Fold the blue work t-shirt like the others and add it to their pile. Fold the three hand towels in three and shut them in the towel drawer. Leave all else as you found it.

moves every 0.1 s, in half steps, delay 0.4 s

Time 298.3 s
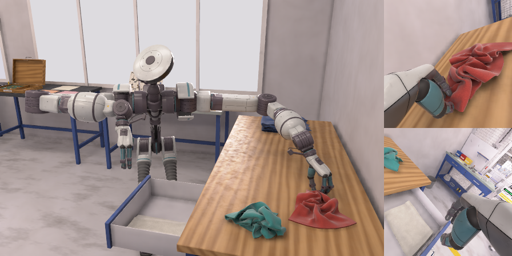C519 R426658591500600500510500400038t521529653i530587655m506587655e309597637 L653696593503600497439504579014t521460653i530427655m506425654e615623728

Lt500495500i500500499m500505500
Lt500494500m500505500
L501510503t500494500m500506500
Lt500499499m500506499
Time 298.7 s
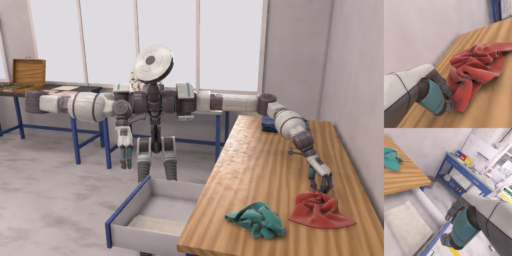C519 R426658591500600500510500401038t521529653i530587655m506587655e309597637 L653696592503600497439504579006t521457653i530431656m506429654e615623727

Lt500497499m500502499
Lt501483495i499510497m501506497
Lt503470489i499518493m501509495
Lt504461483i499524490m501513494
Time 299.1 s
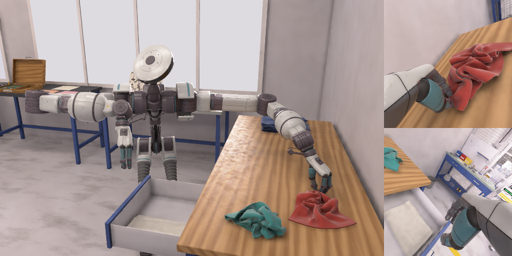C519 R426658591500600500510500400038t521529653i530587655m506587655e309597637 L653696593503600497439504579002t522455654i530429655m505435655e615623728

hold
hold
Lm502512494
hold
hold
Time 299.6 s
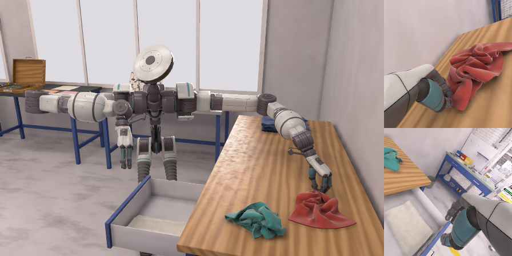C519 R426658591500600500510500401038t521529653i530587655m506587655e310597637 L653696593503600497439504579000t522451654i531431655m505436655e615623728

hold
hold
hold
hold
L500508500
hold
L498510499
hold
hold
L500510500
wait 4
L500498500
L500492500
L499482502
L498470504
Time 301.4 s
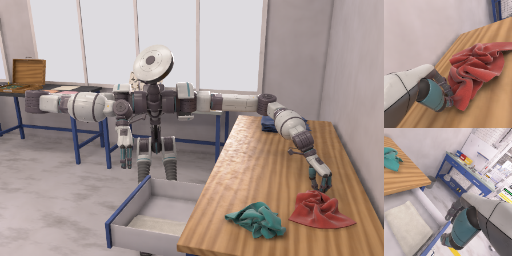C519 R426658591500600500510500401038t521529653i530587655m506587655e309597637 L653696593503600497439504579000t523451654i533431655m506437654e615623728

L497456505499500502500
L496450505i496523489
L495450506
L496452509498498499500
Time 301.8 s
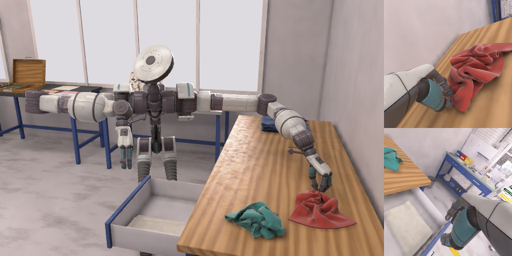C519 R427658591500600501510501400038t521529653i530587655m506587655e309597637 L653693593503600498439504579000t523451654i533431655m506438654e615623729

L494452513t502463483i494522490
L493450514497498496500
L490450517
L489452519498498499500
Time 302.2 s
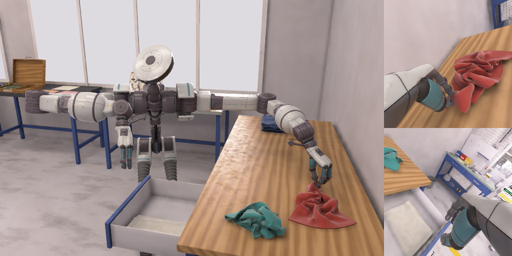C519 R427658591500600501510500401038t521529653i530587655m506587655e309597637 L652682594502600497439504579000t524451654i535432655m506439654e615621732

L490454522498498499500
L487456523496498498500
L490460522
L489468519499500497500
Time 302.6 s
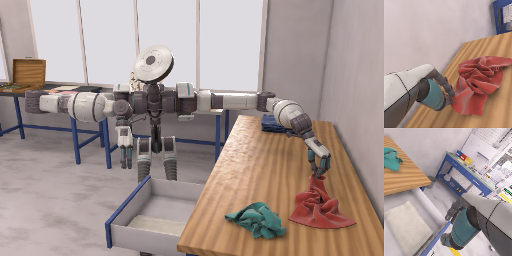C519 R427658591500600501510501401038t521529653i530587655m506587655e309597637 L650673597504600495438507578000t522446653i536431655m506443652e616620736

L491476514
L496484509
L497492505
hold
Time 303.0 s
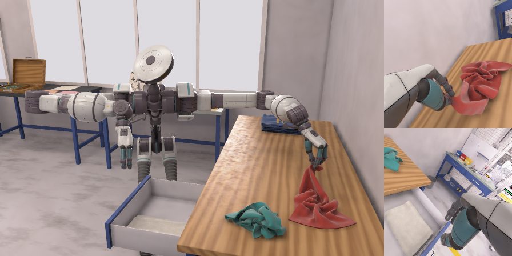C519 R427658591500600501510500401038t521529653i530587655m506587655e309597637 L648662603506600492437509577000t522446653i536431655m506443652e615619743

hold
hold
hold
hold
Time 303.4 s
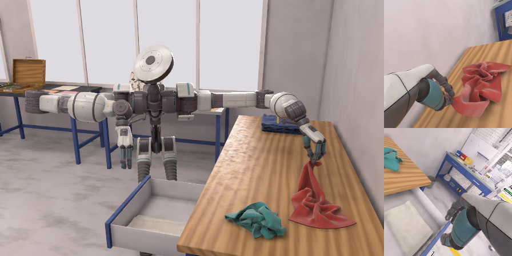C519 R427658591500600501510501401038t521529653i530587655m506587655e309597637 L647659605507599492437510577000t522446652i536431655m506443652e615618744

L498492504498498499500
L498480510
L495468515496498498500
L495458520495496496500
L494446528495496496500
L492440532495496496500
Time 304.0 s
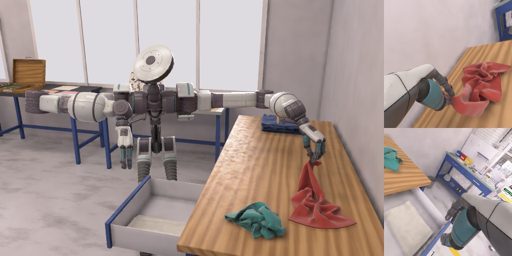C519 R427658591500600501510501401038t521529653i530587655m506587655e310597637 L647658605507599492436511576000t522446652i536431655m506442652e615618744

L489436532495494496500e498504528
L490438535495494496500e496504527
L490438535494496493500e495502529
L491438538494496493500e495502529
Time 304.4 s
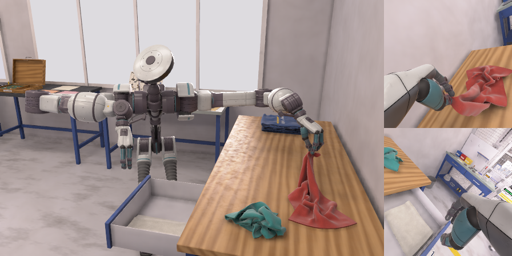C519 R427658591500600501510501401038t521529653i530587655m506587655e309597637 L645646611511599488434516574000t522446652i536431655m506442652e614617751

L491440538495494496500
L491442538495494496500
L488444539495494496500
L490442540494494495500
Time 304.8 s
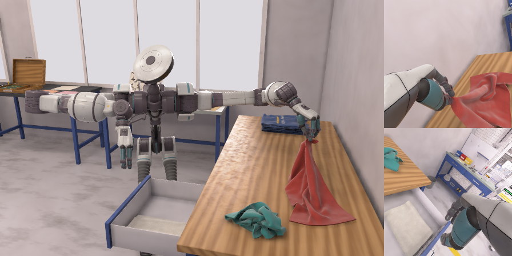C519 R427658591500600501510501401038t521529653i530587655m506587655e309597637 L643632619516597484433522570000t521446652i537431655m506442652e613618758

L491442542495496496500
L489444541495496496500
L491446542496494494500e496506514
L491446542498492495500
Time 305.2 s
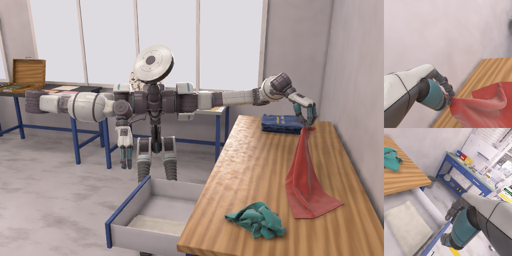C519 R427658591500600501510501401038t521529653i530587655m506587655e309597637 L642620627520596480430528566000t521445652i537431655m506442652e612618763

L490446544497492496500
L490446546497494496500
L489446548498494495500
L491446549498492495500
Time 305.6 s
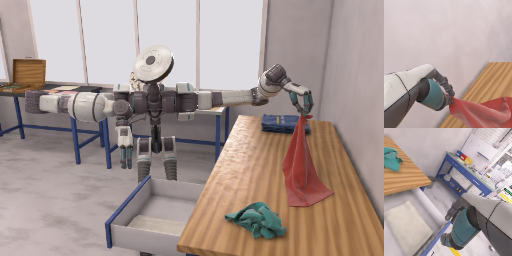C519 R427658591500600501510501401038t521529653i530587655m506587655e309597637 L640607637525594478428533561000t521445652i537431655m506442652e611619768

L491448549497492496500e498506508
L489450548497492496500e499506502
L490450550498492495500e499506502
L490450550498494495500
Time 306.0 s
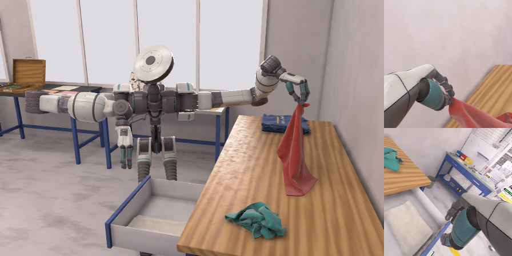C519 R427658591500600501510500401038t521529653i530587655m506587655e309597637 L638595647530593477427538557000t521445652i537431655m506442652e610619771

L489452552497494496500
L491454553497492496500
L492454556498492495500
L492456556498492495500
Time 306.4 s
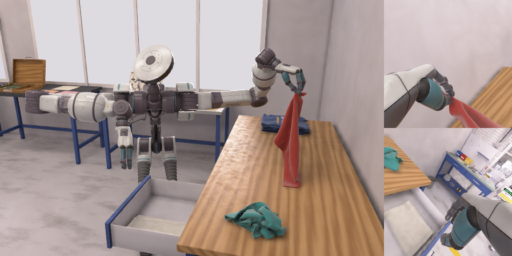C519 R427658591500600501510501401038t521529653i530587655m506587655e309597637 L636586657534591476425541552000t521445652i537431655m506442652e610621772

L492460556498492495500
L492462556498492495500e499504502
L493462558497492496500e500506500
L495464557497492496500e500504500
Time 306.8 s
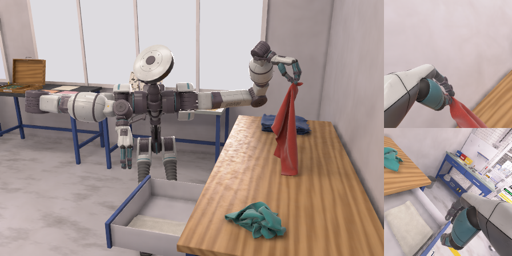C519 R427658591500600501510501401038t521529653i530587655m506587655e309597637 L634574671539589476424546546000t521445652i537431655m506442652e609621775

L494468555500492496500
L494474550500494496500e492492516
L495478544499494497500e487486532
L497480540499494497500e486484535
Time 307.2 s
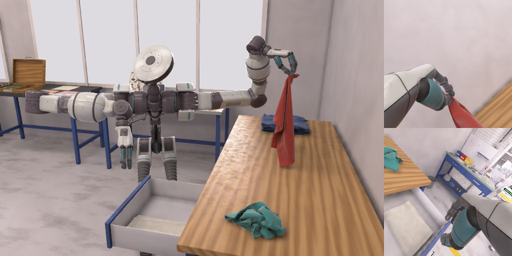C519 R427658591500600501510500401038t521529653i530587655m506587655e309597637 L633566683543587476423549541000t521445652i537431655m506442652e608622776

L496484536e484486539
L498488528499496497500e483484536
L500490520e485486533
L498494514e488492525
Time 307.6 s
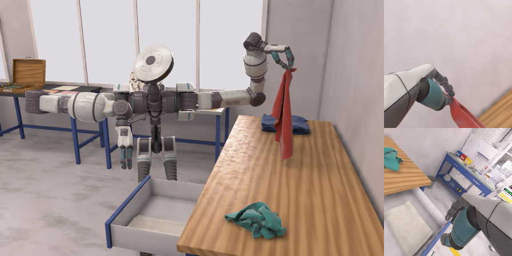C519 R427658591500600501510501401038t521529653i530587655m506587655e310597637 L632561693546586477423551537000t521445652i537431655m506442652e607621779

L498496508e493496514
hold
hold
hold
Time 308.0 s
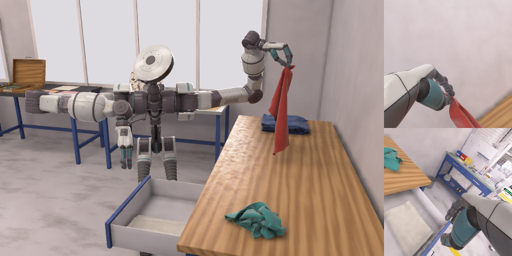C519 R427658591500600501510500401038t521529653i530587655m506587655e309597637 L632559699548585478423553535000t521445652i537431655m506442652e603617788

hold
hold
hold
L499500497
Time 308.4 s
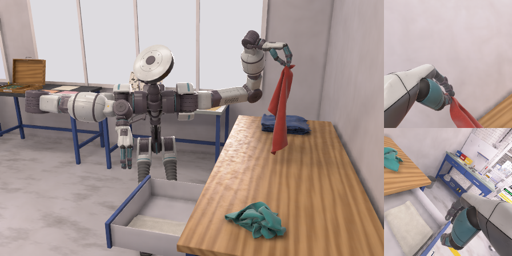C519 R427658591500600501510500401038t521529653i530587655m506587655e309597637 L632559699548585478423553535000t521445652i537431655m506442652e603617789

L500500496 B500500501
L499500493 B500500502
L497500492500502500500 B500500504
L496500489 B500500504
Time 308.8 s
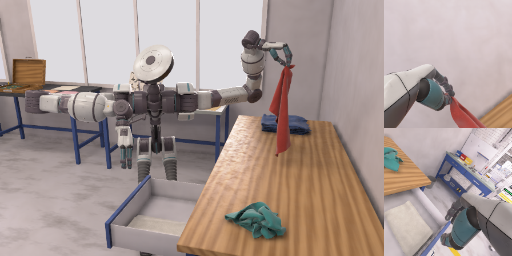C519 R427658591500600500510500401038t521529653i530587655m506587655e309597637 L632559699548585478423553535000t521445652i537431655m506442652e603617789

L497498488500502500500 B500500505
L497498483500502500500 B500500506
L495500482500502500500 B500500507
L494500480500504500500 B500500508
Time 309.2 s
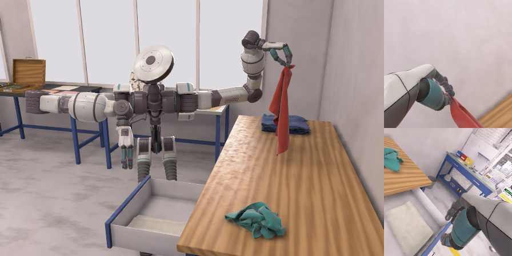C519 R428658591500600501511500401038t521529653i530587655m506587655e310597636 L632559699548585478423553535000t521445652i537431655m506442652e603616789

L493500477 B500500508
L494500475498504499500 B500499509
L493500472498504499500 B500499510
L491498472500504500500 B500500511
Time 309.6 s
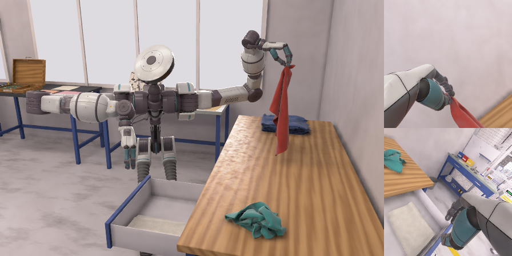C519 R431658591500600501513501401038t521529653i530587655m506587655e313597633 L632559699548585478423553535000t521445652i537431655m506442652e603615790

L490500469500506500500 B500500512
L492500465500506500500 B500500513
L492500465500506500500 B500500514
L491500463500506500500e516500466 B500500514
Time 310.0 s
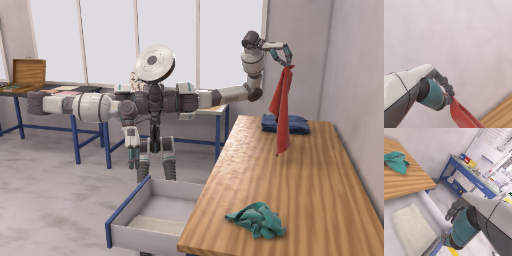C519 R436658590500600501516500401038t521529653i530587655m506587655e316597629 L631558698548585478423553535000t521445652i537431655m506442652e604614791

L488500459500506500500 B501500515
L488500459500506500500 B501499516
L488500455500506500500 B500499517
L486498454500508500500 B500500517
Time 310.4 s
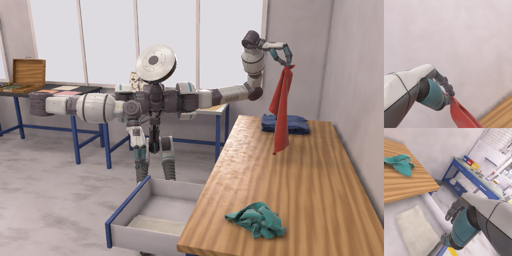C519 R442658590500600501520501402038t521529653i530587655m506587655e320597626 L632559699548585478423553535000t521445652i537431655m506442652e604614792

L485500456500508500500 B500500517
L489502453500508500500 B500500518
L489500448500508500500 B500500519
L485498447498508499500 B500500520
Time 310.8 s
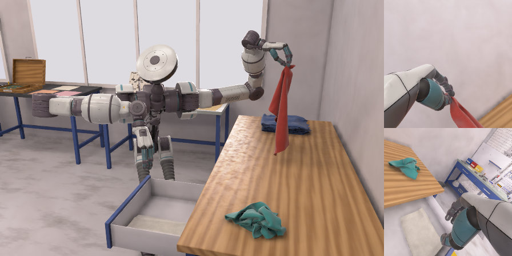C519 R451658590500600501525501403038t521529653i530587655m506587655e328597618 L631558698548585478423553535000t521445652i537431655m506442652e606613792

L485500447498508499500 B500499521
L485500447500508500500 B500499521
L484500444500510500500 B500499521
L483500441500510500500 B500500521
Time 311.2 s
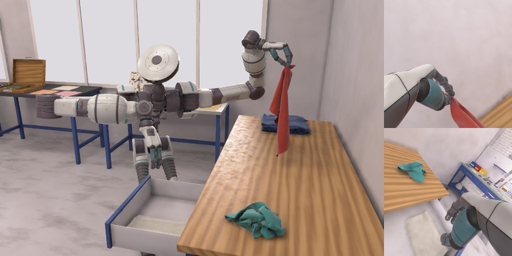C519 R460658591500600501531501405038t521529653i530587655m506587655e336597612 L632558698548585478423553535000t521445652i537431655m506442652e608612793

L483500441500508500500 B501500522
L483500441500508500500 B501500523
L484500440500510500500 B500499523
L482500439500510500500 B500499523
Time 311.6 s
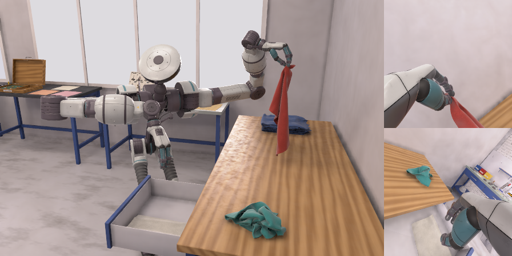C519 R470658593500600501537501407038t521529653i530587655m506587655e345597605 L631558698548585478423553536000t521445652i537431655m506442652e609612793

L482500439498510499500 B500500524
L483500437498510499500 B500500524
L483502437500510500500 B500500524
L481500436500510500500e514494442 B500499524
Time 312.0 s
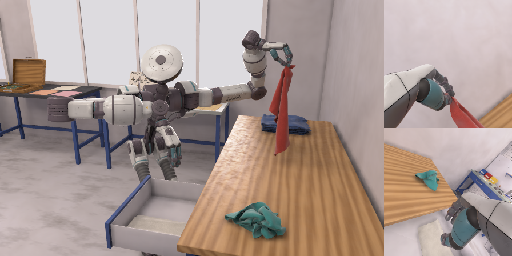C519 R481658595500600501543501410038t521529653i530587655m506587655e355597599 L631559698548585478423553536000t521445652i537431655m506442652e611612791

L481500436500510500500 B500499525
L480498435500510500500 B500499525
L481500436500510500500 B501500525
L482500434500510500500 B501500525
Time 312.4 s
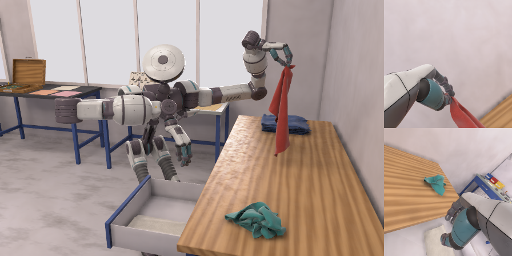C519 R491658598500600501549501413038t521529653i530587655m506587655e364597594 L632559698548585478423553535000t521445652i537431655m506442652e612612791

L483502432498510499500 B500500525
L482500434498510499500 B500499525
L480498435500510500500e513494449 B500499525
L480498435500512500500e509492451 B500500525
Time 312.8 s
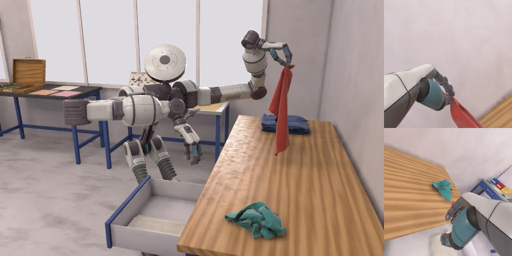C519 R504658603500600500556500417038t521529653i530587655m506587655e379597587 L631559698548585478423553535000t521445652i537431655m506442652e612612791

L480500433500512500500e510494450 B500500525
L484502435498510499500 B500499525
L482500434498510499500 B500499525
L480498435500510500500 B501500525
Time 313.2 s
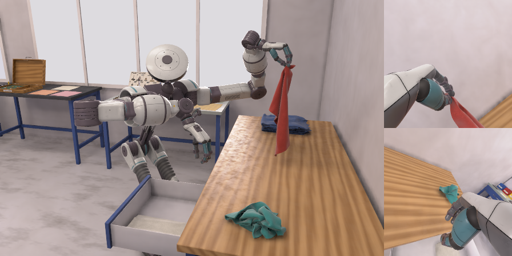C519 R513658607500600501562501421038t521529653i530587655m506587655e388597584 L631558697548585478423553535000t521445652i537431655m506442652e611611792

L481498438500510500500 B501500524
L485502438500510500500 B500500524
L485502438498510499500 B500499524
L481498441498510499500e506492459 B500499524
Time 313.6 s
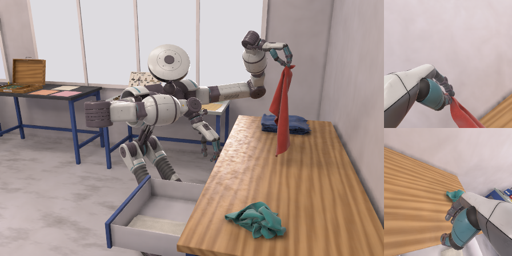C519 R525658614500600501568501427038t521529653i530587655m506587655e404597580 L631558697548585478423553535000t521445652i537431655m506442652e610610794

L480498440500510500500 B500500523
L481500441500510500500 B500500522
L483502441497510501500 B500499522
L485500442497508501500 B500499522
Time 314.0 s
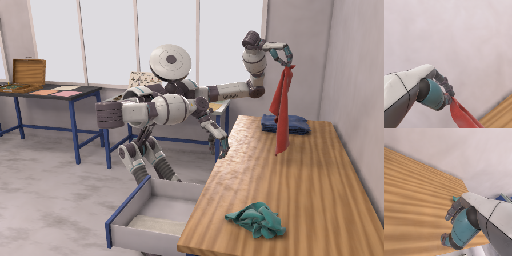C519 R534658620500600500573501431038t521529653i530587655m506587655e414597578 L632559697548585478423553535000t521445652i537431655m506442652e609610795

L484498444500508500500 B500500522
L483498446501510498500 B500500521
L484500449500508500500e505494465 B501500521
L486500449500508500500e504490469 B501500520
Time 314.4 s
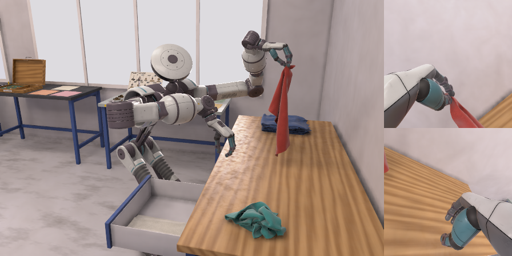C519 R544658627500600500578501437038t521529653i530587655m506587655e429597576 L631559697548585477423553535000t521445652i537431655m506442652e607609797

L487500448498508499500 B500499519
L486500449498508499500 B500499518
L484500453500508500500 B500500518
L485498456500508500500 B500500518
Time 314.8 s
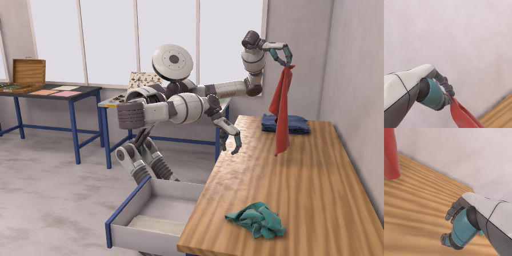C519 R551658634500600500582501442038t521529653i530587655m506587655e440597576 L632559698548585478423553535000t521445652i537431655m506442652e605607799

L489502457500508500500 B500500517
L491500458500506500500 B500500516
L488500459500506500500 B500499515
L487498461498506499500 B500499515
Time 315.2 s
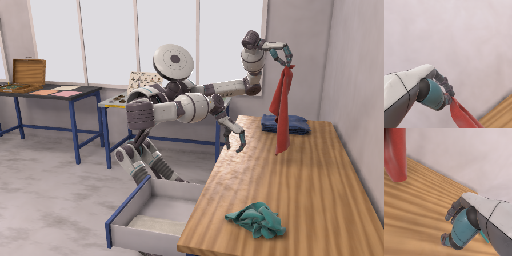C519 R557658640500600500585501447038t521529653i530587655m506587655e449597576 L631558697548585478423553536000t521445652i537431655m506442652e604606800

L489500462498506499500e502494477 B500500514
L491500467500506500500 B500500513
L491500472500506500500 B500500512
L490498469 B500500512
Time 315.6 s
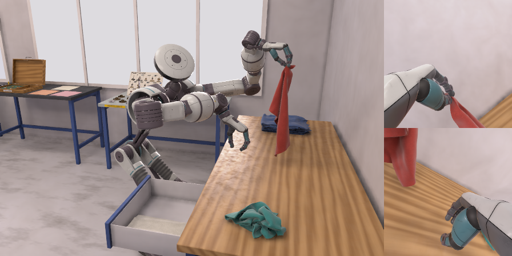C519 R562658646500600500587501451038t521529653i530587655m506587655e457597576 L631558697548585477423553535000t521445652i537431655m506442652e602606801

L491500472500504500500 B500500511
L492500474500504500500 B500500510
L493500477500504500500 B500500509
L494498480500504500500 B500500508
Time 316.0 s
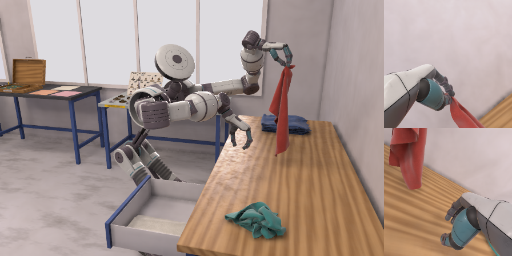C519 R566658651500600500589500454038t521529653i530587655m506587655e464597577 L631559697548585478423553535000t521445652i537431655m506442652e601605802

L495498482 B501499507
L495500482498502499500 B501499506
L496500485 B500500505
L499500488500502500500 B500500504
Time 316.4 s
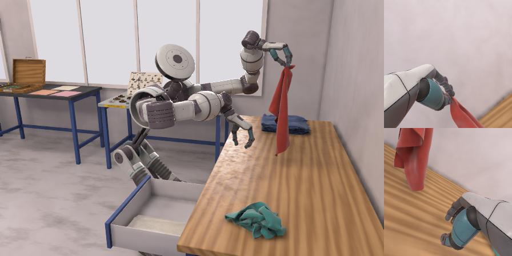C519 R569658654500600500590501457038t521529653i530587655m506587655e469597578 L631559698548585478423553536000t521445652i537431655m506442652e600605803

L498498495 B500500504
L498498495500502500500
L498500495 B500500502
hold
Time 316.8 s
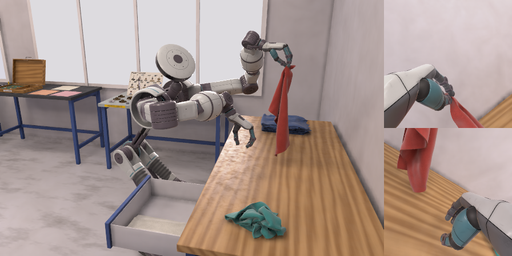C519 R571658656500600500591501458038t521529653i530587655m506587655e472597578 L631559697548585478423553535000t521445652i537431655m506442652e599605803

hold
hold
hold
hold
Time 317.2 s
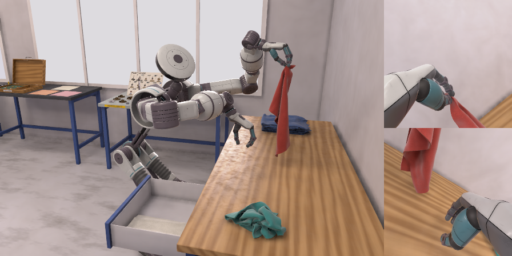C519 R571658657500600500591500459038t521529653i530587655m506587655e473597578 L631559697548585478423553535000t521445652i537431655m506442652e599605803

hold
hold
hold
hold
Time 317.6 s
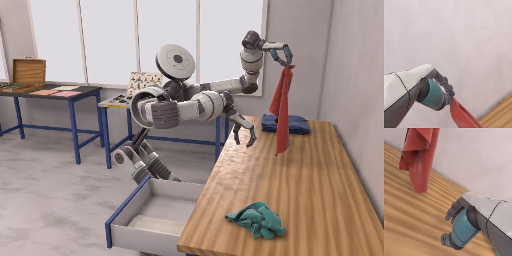C519 R571658657500600500591500459038t521529653i530587655m506587655e473597578 L631559697548585477423553535000t521445652i537431655m506442652e599605803

hold
hold
hold
hold
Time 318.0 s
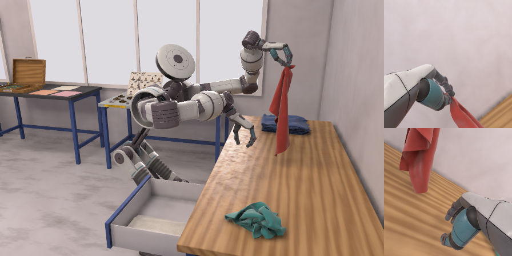C519 R571658657500600500591500459038t521529653i530587655m506587655e473597578 L631559697548585477423553535000t521445652i537431655m506442652e599605803

hold
hold
hold
hold
hold
